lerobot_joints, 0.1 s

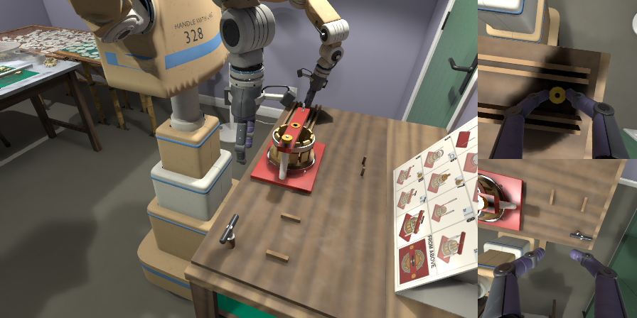R joints 130 45 -129 113 -70 21 -127, 365 -335 1049, 0 1 -100, 17 -99 -1, 40, tips 0 -29 146, 0 28 146. L joints 90 27 -125 73 -64 22 56, 380 304 849, -25 -4 -97, -17 99 0, 22, tips 0 20 146, 0 -19 146. Torso joints 560. Base. Camera 537 -786 1394, -30 73 -61, 92 38 0
{"right_j1.pos": 130.2, "right_j2.pos": 44.5, "right_j3.pos": -129.1, "right_j4.pos": 112.8, "right_j5.pos": -70.2, "right_j6.pos": 21.4, "right_j7.pos": -127.2, "right_grip.pos": 32, "right_thumb_x.pos": 0.0, "right_thumb_y.pos": -28.6, "right_thumb_z.pos": 145.8, "right_index_x.pos": 0.0, "right_index_y.pos": 28.1, "right_index_z.pos": 146.0, "left_j1.pos": 89.8, "left_j2.pos": 27.0, "left_j3.pos": -125.2, "left_j4.pos": 72.7, "left_j5.pos": -63.8, "left_j6.pos": 21.7, "left_j7.pos": 56.5, "left_grip.pos": 18, "left_thumb_x.pos": 0.0, "left_thumb_y.pos": 19.7, "left_thumb_z.pos": 146.0, "left_index_x.pos": 0.0, "left_index_y.pos": -19.0, "left_index_z.pos": 146.1, "t1.pos": 560.0, "forward.pos": 0.0, "left.pos": 0.0, "turn_left.pos": 0.0}

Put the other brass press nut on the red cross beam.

{"right_j1.pos": 130.2, "right_j2.pos": 44.5, "right_j3.pos": -129.1, "right_j4.pos": 112.8, "right_j5.pos": -70.2, "right_j6.pos": 21.5, "right_j7.pos": -127.2, "right_grip.pos": 32, "right_thumb_x.pos": 0.0, "right_thumb_y.pos": -28.3, "right_thumb_z.pos": 145.8, "right_index_x.pos": 0.0, "right_index_y.pos": 28.1, "right_index_z.pos": 146.0, "left_j1.pos": 90.0, "left_j2.pos": 27.0, "left_j3.pos": -125.1, "left_j4.pos": 73.0, "left_j5.pos": -64.0, "left_j6.pos": 21.7, "left_j7.pos": 56.6, "left_grip.pos": 5, "left_thumb_x.pos": 0.0, "left_thumb_y.pos": 1.2, "left_thumb_z.pos": 137.2, "left_index_x.pos": 0.0, "left_index_y.pos": 6.3, "left_index_z.pos": 134.6, "t1.pos": 560.0, "forward.pos": 0.1, "left.pos": -0.2, "turn_left.pos": 0.0}
